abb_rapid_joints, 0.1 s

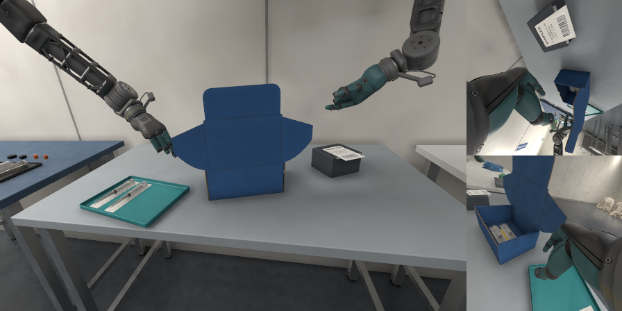R joints -31 66 -71 109 83 36 -39, 8 -205 136, -4 32 -95, 91 41 10, 26, tips 15 18 125, 16 75 126, 6 44 74, -10 40 66. L joints 19 86 -85 110 129 -56 100, 122 279 261, -2 -99 -17, 74 -13 66, 29, tips 15 -16 124, 15 -77 125, 6 -43 74, -10 -40 66. Torso joints 653. Base. Camera 672 -141 366, -91 19 -37, 23 97 -6
T_ROB_R: MoveAbsJ [-30.7,66.2,-71.4,109.1,83.4,36.4,-38.6], vmax, fine, tool0;
T_ROB_R: g_MoveTo 26.4;
T_ROB_R: Set_thumb [15.2,18.0,124.7];
T_ROB_R: Set_index [15.6,75.1,125.6];
T_ROB_R: Set_middle [6.0,43.6,73.8];
T_ROB_R: Set_ring [-10.2,40.1,66.3];
T_ROB_L: MoveAbsJ [18.6,86.4,-84.8,110.4,129.0,-55.9,99.9], vmax, fine, tool0;
T_ROB_L: g_MoveTo 28.9;
T_ROB_L: Set_thumb [14.8,-16.3,124.2];
T_ROB_L: Set_index [14.8,-77.2,125.4];
T_ROB_L: Set_middle [6.1,-43.1,74.4];
T_ROB_L: Set_ring [-10.0,-40.1,66.1];
Set_torso [653.4];
Set_base [0.0,0.0,0.0];

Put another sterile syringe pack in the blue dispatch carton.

T_ROB_R: MoveAbsJ [-26.4,70.7,-73.8,104.0,70.0,33.2,-24.6], vmax, fine, tool0;
T_ROB_R: g_MoveTo 26.2;
T_ROB_R: Set_thumb [14.8,17.6,124.7];
T_ROB_R: Set_index [15.2,75.5,125.5];
T_ROB_R: Set_middle [6.0,43.7,74.0];
T_ROB_R: Set_ring [-10.2,40.1,66.4];
T_ROB_L: g_MoveTo 28.6;
T_ROB_L: Set_thumb [14.6,-15.8,123.9];
T_ROB_L: Set_index [14.8,-76.9,125.3];
T_ROB_L: Set_middle [6.1,-43.2,74.5];
T_ROB_L: Set_ring [-10.0,-39.9,65.4];
